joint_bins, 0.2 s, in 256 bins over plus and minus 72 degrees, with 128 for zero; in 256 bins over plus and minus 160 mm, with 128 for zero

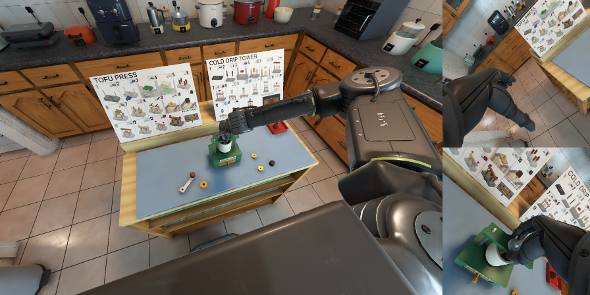R joints 92 46 -117 115 39 -59 90, 516 -159 960, 0 1 -100, 100 1 0, 23, tips 13 21 104, 21 56 105, 5 56 105, -9 36 47, -18 35 43. L joints 67 124 -59 121 107 -56 1, 326 488 1186, 0 0 -100, -100 0 0, 81, tips 13 10 103, 18 -89 104, 3 -89 105, -11 -90 102, -24 -88 86. Torso joints 804. Base. Head -17 54. Camera 122 -20 1464, 56 -17 -81, -29 -96 0

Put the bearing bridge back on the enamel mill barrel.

128 128 128 128 127 128 128 25 128 128 128 128 128 128 128 128 128 128 128 128 128 128 128 128 128 128 128 128 128 128 255 128 128 128 128 128 128 128 128 128 128 128 128 128 128 128 128 128 128 128 128 128
